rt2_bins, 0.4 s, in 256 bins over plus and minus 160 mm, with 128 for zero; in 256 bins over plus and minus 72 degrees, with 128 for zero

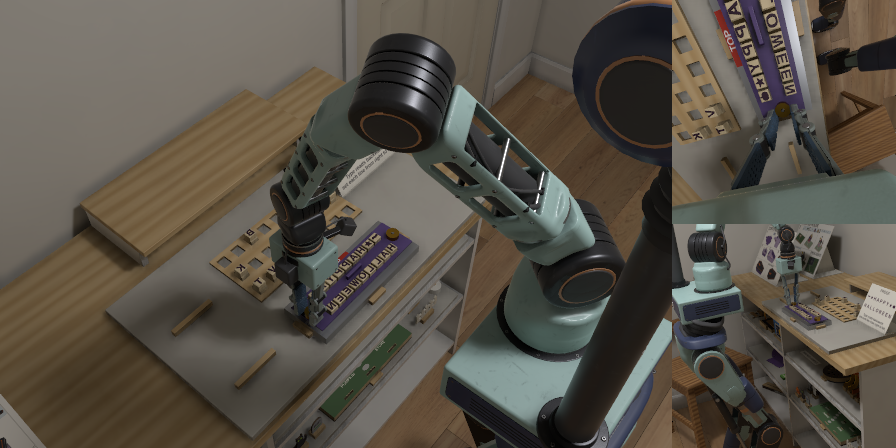R 383 140 65, 0 1 -100, -100 1 0, 23. Base. Camera -126 626 1095, 44 -49 -76, -76 -65 -2

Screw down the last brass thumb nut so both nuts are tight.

0 129 127 128 127 128 111 229 128 128 128
